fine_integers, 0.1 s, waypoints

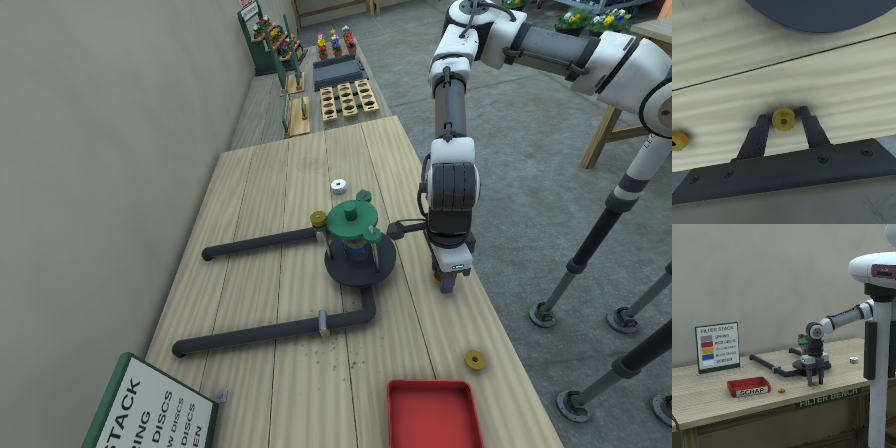R 608 174 13, 0 0 -100, 21 -98 0, 44. Base. Camera 673 526 534, 23 -68 -70, -97 -14 -19
60805,17378,1335,-31191,-3353,-65,4408,0,0,0

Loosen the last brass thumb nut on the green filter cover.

60804,17377,3332,-31190,-3511,-62,4408,-13,0,-1
